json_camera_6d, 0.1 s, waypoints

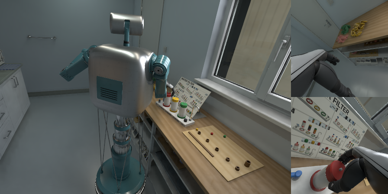R 220 -25 1463, -8 90 42, 96 18 -21, 56, tips 13 11 124, 23 83 125, 5 81 126. L -479 -250 1496, -8 90 43, -38 37 -85, 96, tips 15 12 123, 21 -106 124, 4 -106 125. Base. Camera 741, 8 -90 -43
{"right": {"position": [0.220, -0.025, 1.463], "rotation": [0.263, -0.390, 0.883, 0.962, 0.178, -0.208], "gripper": 0.056, "thumb": [0.013, 0.011, 0.124], "index": [0.023, 0.083, 0.125], "middle": [0.005, 0.081, 0.126]}, "left": {"position": [-0.479, -0.250, 1.496], "rotation": [0.920, 0.236, -0.313, -0.383, 0.370, -0.846], "gripper": 0.096, "thumb": [0.015, 0.012, 0.123], "index": [0.021, -0.106, 0.124], "middle": [0.004, -0.106, 0.125]}, "base": [0.000, 0.000, 0.000]}

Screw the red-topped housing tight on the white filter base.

{"right": {"position": [0.222, -0.026, 1.465], "rotation": [-0.314, -0.422, 0.851, 0.946, -0.066, 0.316], "gripper": 0.067, "thumb": [0.015, 0.006, 0.124], "index": [0.023, 0.088, 0.125], "middle": [0.006, 0.089, 0.126]}, "left": {"position": [-0.478, -0.250, 1.497], "rotation": [0.920, 0.236, -0.314, -0.383, 0.369, -0.847], "gripper": 0.096, "thumb": [0.015, 0.012, 0.123], "index": [0.021, -0.106, 0.124], "middle": [0.004, -0.106, 0.125]}, "base": [0.000, 0.000, 0.000]}
